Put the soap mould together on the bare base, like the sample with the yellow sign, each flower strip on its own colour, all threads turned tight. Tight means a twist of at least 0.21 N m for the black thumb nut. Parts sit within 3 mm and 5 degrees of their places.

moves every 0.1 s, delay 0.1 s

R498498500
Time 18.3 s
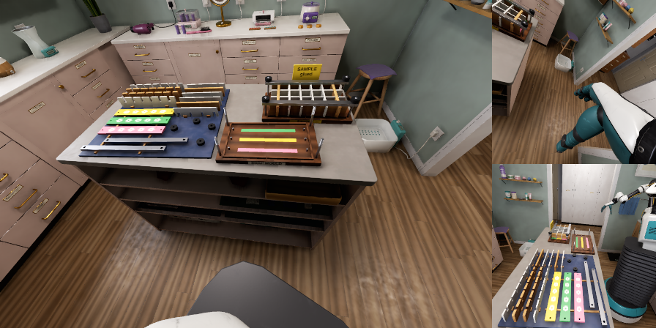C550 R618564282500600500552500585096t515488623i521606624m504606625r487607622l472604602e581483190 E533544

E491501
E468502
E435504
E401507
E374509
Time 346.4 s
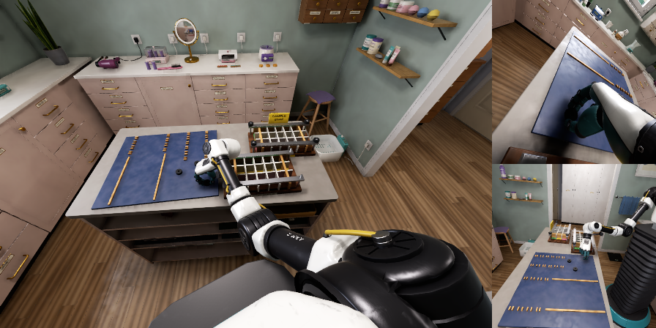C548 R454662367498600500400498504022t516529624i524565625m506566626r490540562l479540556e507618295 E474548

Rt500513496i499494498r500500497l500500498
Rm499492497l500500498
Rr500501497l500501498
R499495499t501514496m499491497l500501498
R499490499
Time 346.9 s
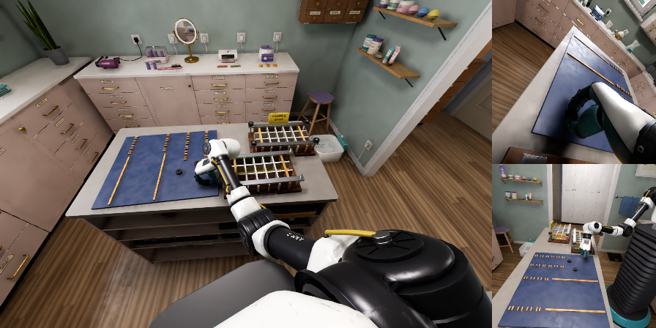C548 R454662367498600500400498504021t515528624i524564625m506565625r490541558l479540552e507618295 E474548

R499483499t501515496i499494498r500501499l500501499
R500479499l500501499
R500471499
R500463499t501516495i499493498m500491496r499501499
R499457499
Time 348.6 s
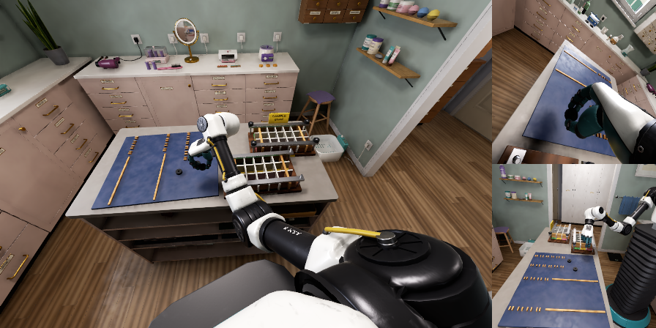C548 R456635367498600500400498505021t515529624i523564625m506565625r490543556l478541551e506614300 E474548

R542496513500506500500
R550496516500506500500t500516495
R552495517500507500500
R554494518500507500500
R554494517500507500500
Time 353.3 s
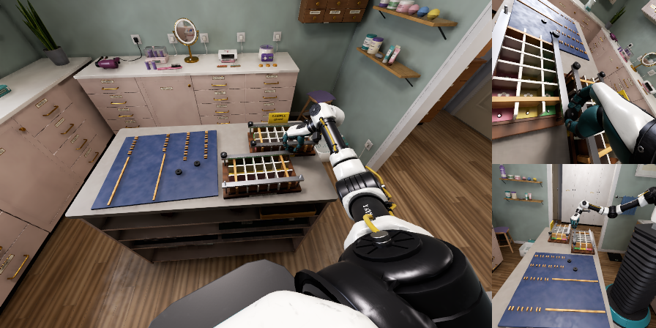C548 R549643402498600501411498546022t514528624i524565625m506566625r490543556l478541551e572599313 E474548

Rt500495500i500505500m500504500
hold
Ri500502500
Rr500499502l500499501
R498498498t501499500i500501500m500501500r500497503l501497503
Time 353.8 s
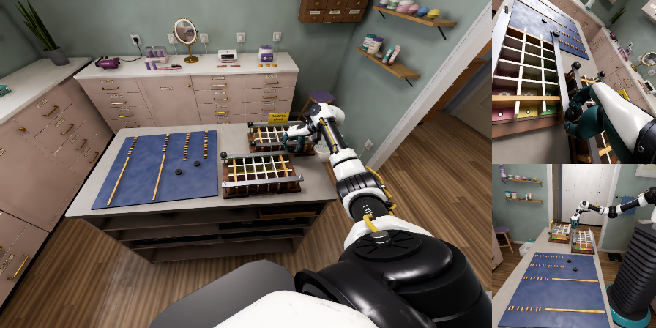C548 R549643402498600501411498546032t514523624i524570625m506571625r490543556l478541551e571599313 E474548

R496499491r500498506l501498505
R494500484i500501500r500499504
R499500479l500500502
R505499481r500500502l500500502
R508498495r500500502
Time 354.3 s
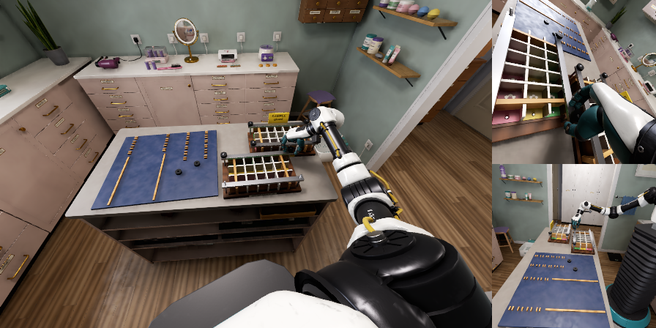C548 R549643396498600501411498546034t515523624i524571625m506572626r490540562l478539556e579601307 E474548

R505498511r500500502
R506498521m500495499r500500502l501500502
R510498523m499494498r500500502
R515499520m499493498r500500502
R515498517m499493498l500500501
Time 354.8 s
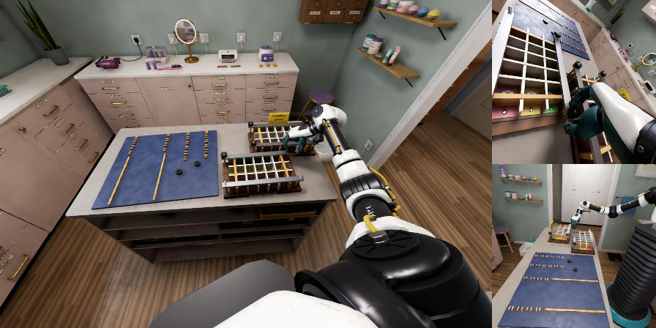C548 R552643402497600501411497546036t515523624i525575626m506573625r490540565l479539559e571597315 E474548

R497498515m500499500
R478498511i499493499m500502500
R474498496m500502501
R485497480i500499500
R489497473i500501500
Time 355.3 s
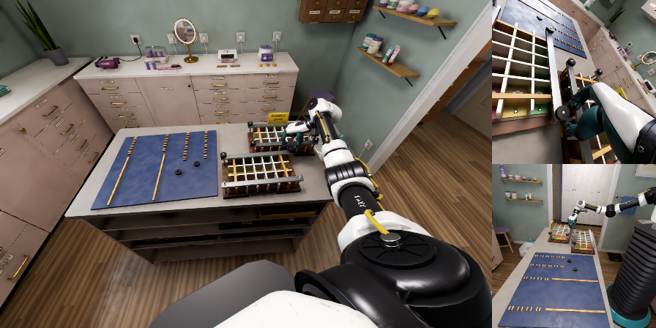C548 R548643406498600501411498546034t513522624i524570625m506571625r490540566l479539560e567598316 E474548

R485498474
R497498475t503503500
R515499478
R520498492
R512498510
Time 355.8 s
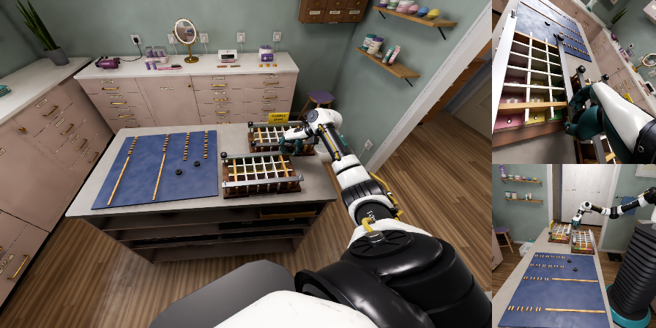C548 R549643395498600501411498546034t515523624i524571625m506571625r490540566l479539560e579601307 E474548

R508498521t499500500
R510499523
R515499521m499494498
R515498517m500494498
R498497515i499495500m500499500
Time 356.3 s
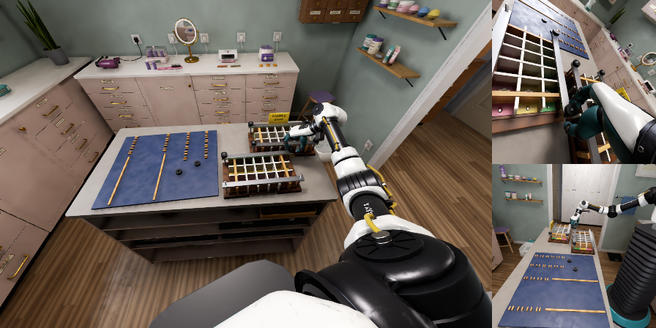C548 R554643404497600501411497546036t515523624i525576626m506571625r490540566l479539560e570596317 E474548

R478497510i499494499
R474498496i500497500m500502501
R485498480i501500500m500501500
R489498473i500501500
R486498474t503501500i500501500
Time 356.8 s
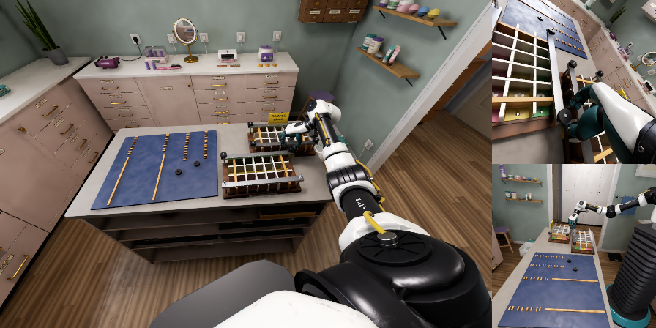C548 R548643403499600501411498546035t512521624i524571625m506571625r490540566l479539560e570600313 E474548

R497498476
R515498478t502502500
R519498492
R512498509t499500500
R507498521t499500500
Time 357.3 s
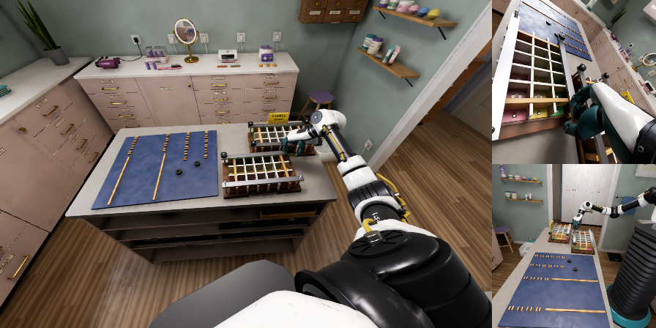C548 R550643396498600501411497546035t516523624i524571625m507574626r490540566l479539560e577600309 E474548

R511499523
R515499521m499494499
R514499517m499494499
R497498515i498494500m500498500
R478497510i498493499m500501500
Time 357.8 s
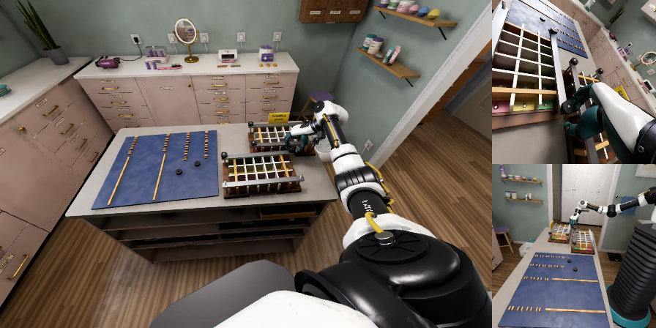C548 R555643406497600501411497546035t515522624i524576626m506570625r490540566l479539560e568595318 E474548

R475497496
R485497480i501500500
R489498473
R485498474t502501500
R497498476t503502500i500501500
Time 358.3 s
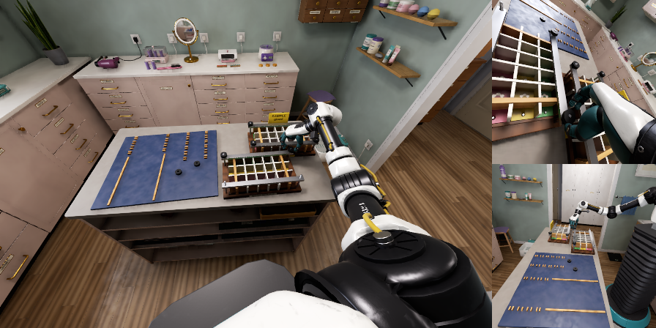C548 R546643401498600501411498546036t513520624i524571625m506572625r490540566l479539560e571601311 E474548

R515499478t502502500
R520499492t501501500
R512498509
R507498521t499500500
R510498523m499495499
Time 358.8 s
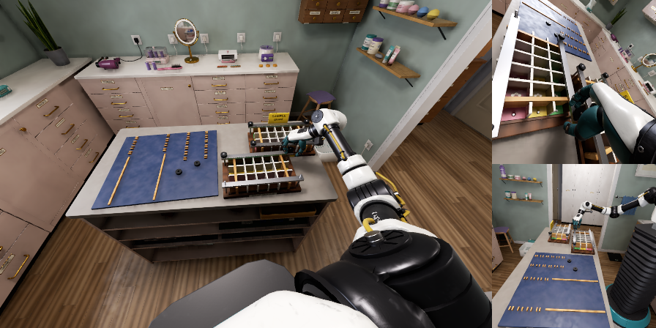C548 R550643398497600501411497546037t516522624i524571625m507576626r490540566l479539560e575600311 E474548

R515499520m499493499
R515498517m499494499
R497498514i498495499m500499500
R478497510i498493499m500501500
R474498496
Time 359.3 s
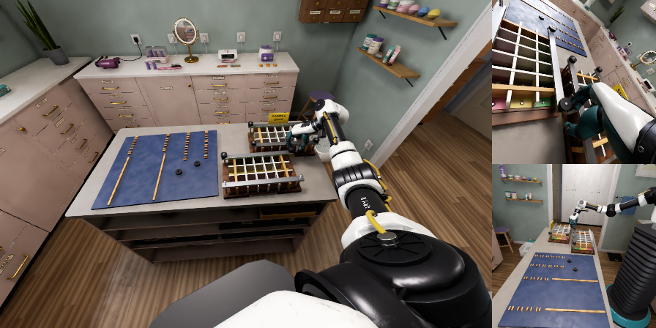C548 R553643407497600501411497546034t515522624i523572625m506570625r490540566l479539560e565595319 E474548

R486497481i501500500m500501500
R489498473i501501500
R486498474t502501500
R497498476t503503500
R515498478
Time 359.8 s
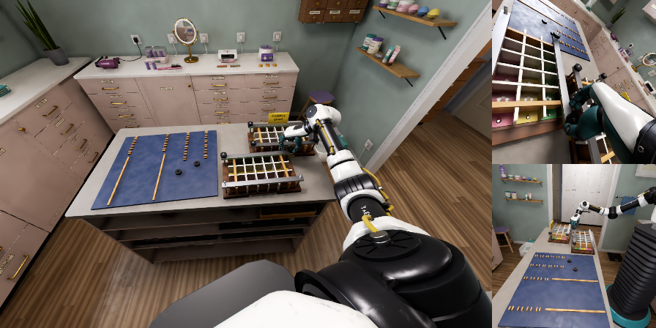C548 R545643399498600502411498546035t514521625i524571625m506571625r490540566l479539560e573602310 E474548

R519498492t500501500
R512499509
R507499521
R510499523m499495499
R515498521
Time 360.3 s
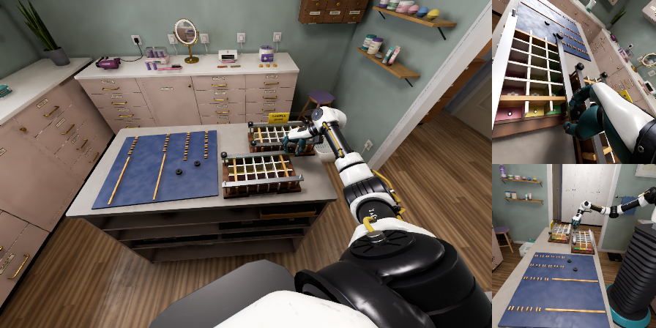C548 R551643400497600501411497546036t515523625i524571625m507576626r490540566l479539560e573599313 E474548

R517498516m499494499
R513498509i498495500m500499500
R507498502i498493500
Ri499493499m500501500
Ri500496499m500501500
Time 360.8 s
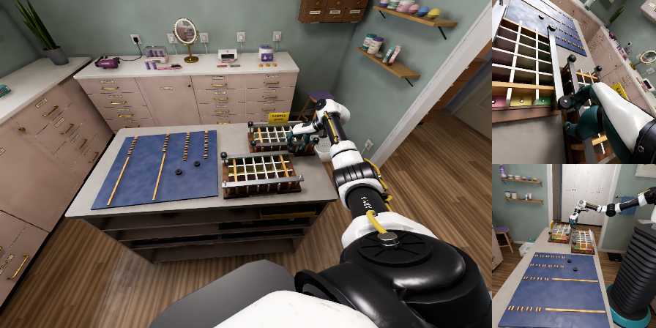C548 R556643406498600501411497546034t515523625i523572626m506570625r490540566l479539560e568595318 E474548

hold
hold
R483497503
R470497506
R472498496i501500501
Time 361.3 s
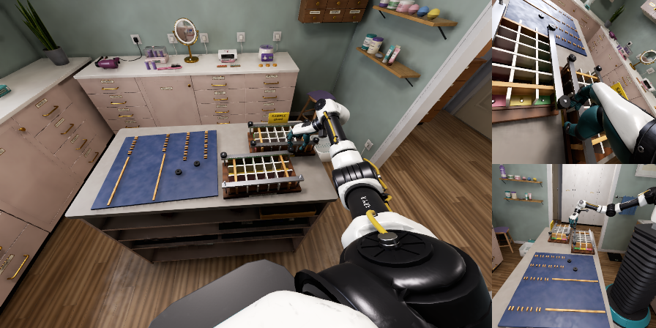C548 R553643407498600501411498546032t515523625i523569625m506571625r490540566l479539560e564595319 E474548

R486498481i501502501
R490498473i500502500
R486498473t504500500i500502500
R497498474t505502500
R514498477t504503500
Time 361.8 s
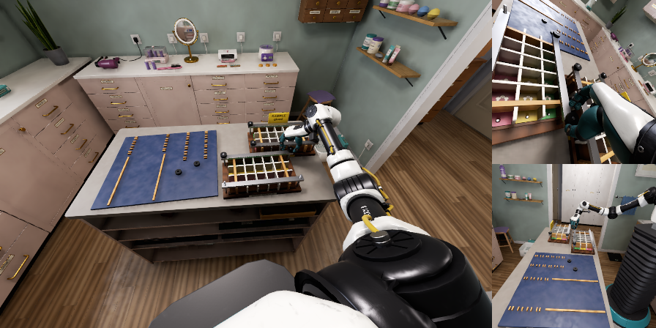C548 R545643399498600501411498546035t514521625i524571625m506571625r490540566l479539560e573602310 E474548

R519498492t501501500
R512498509t499500500
R507499521
R511499523
R515499521m499494499
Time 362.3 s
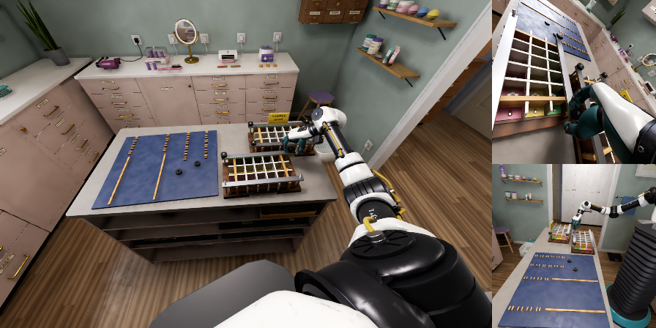C548 R551643400497600501411497546036t515522625i524571626m507576626r490540566l479539560e573599313 E474548

R514498517m499494499
R497498514i498494499m500498500
R478498510i498493499m500501500
R475497496i499497499
R485497481i501500500
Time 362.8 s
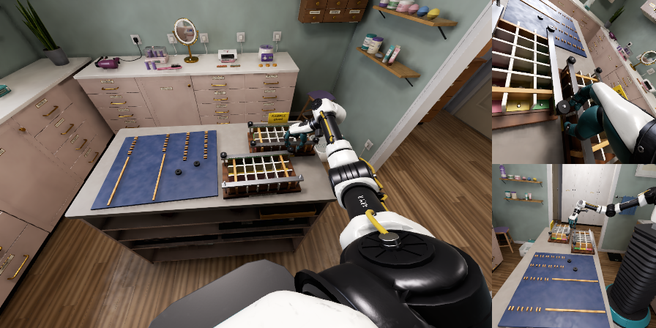C548 R549643408497600501411497546033t515522625i523570625m506571625r490540566l479539560e563596319 E474548

R489498473i501501500
R486498474
R497498475t503503500
R515498478
R519499492
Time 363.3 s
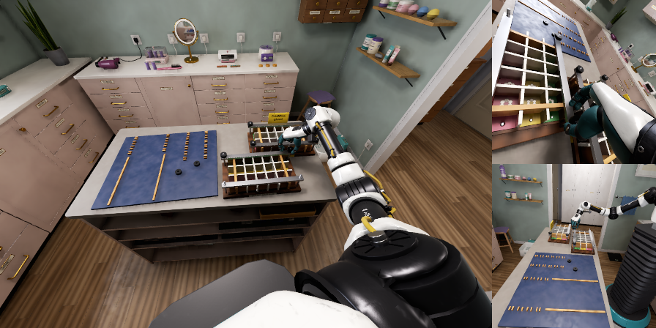C548 R546643397498600501411498546034t515522625i524571625m506572625r490540566l479539560e577602307 E474548

R512498510
R507498521
R511498523m499495499
R515499520m499493498
R515498517
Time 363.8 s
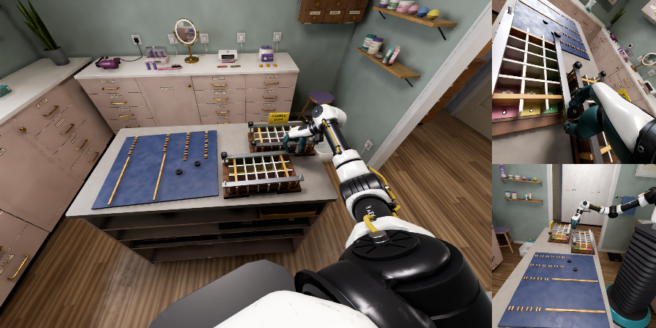C548 R552643402497600501411497546036t515522625i525575626m506573626r490540566l479539560e571597315 E474548

R497498515i498495500m500499500
R478498510i498493500m500501501
R474498496
R485497481i500500499m500501500
R489497473i501501500
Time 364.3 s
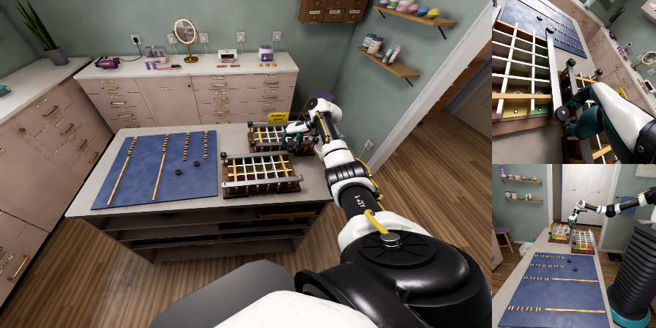C548 R548643406498600501411498546034t514522625i523570626m506571626r490540566l479539560e567598316 E474548

R485498474
R497499475
R515499478t501502499
R520498492
R512498509
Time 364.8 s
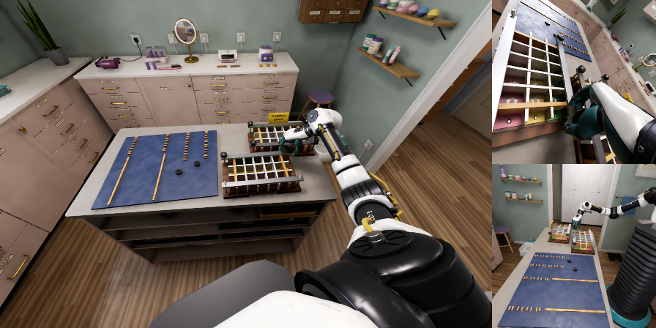C548 R549643395498600501411498546034t515523624i524571626m506572625r490540566l479539560e579601307 E474548

R507498521
R510498523t500499500m499496499
R515498521m499494499
R515498517m499494499
R498498515i498495499m500498500
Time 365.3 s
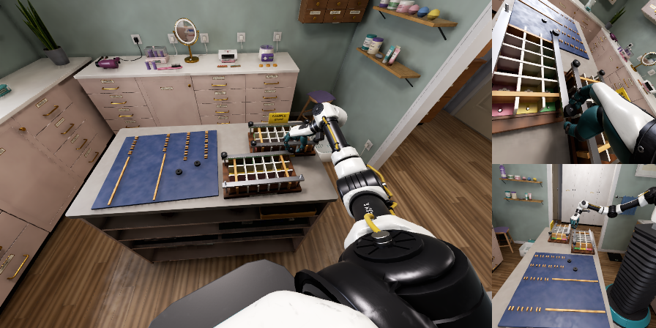C548 R554643404497600501411497546037t515522624i525576626m506571625r490540566l479539560e570596317 E474548

R478498510i498493498m500501500
R474498496i499496499
R485497481i500499500
R489498473i500501501
R485498474
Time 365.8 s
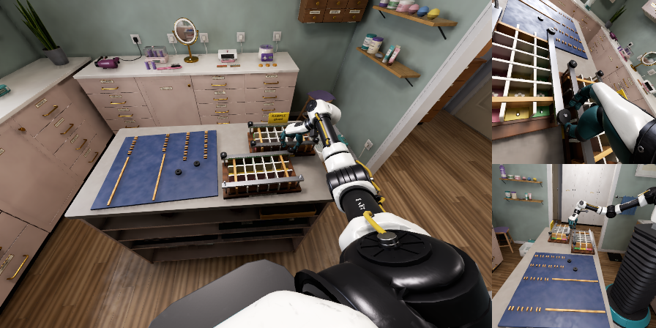C548 R548643404499600501411498546036t514520624i523570625m506572625r490540566l479539560e570600313 E474548

R497498475t502503500
R515498478
R520499492
R513499509
R508498521
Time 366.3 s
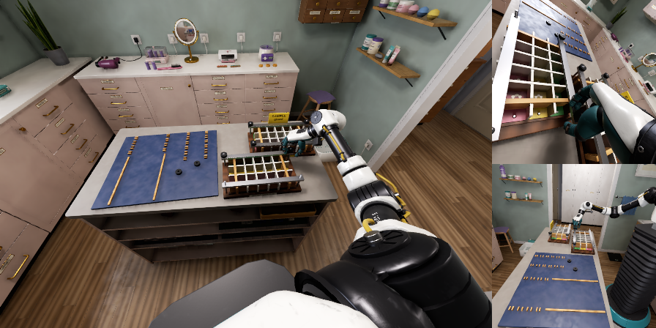C548 R550643396498600501411497546035t515523624i523571626m507574626r490540566l479539560e577600309 E474548

R510498523m499495499
R515499521m499493499
R515498518m499494498
R497498515i499495499m500499500
R478497510i499493498m500501500
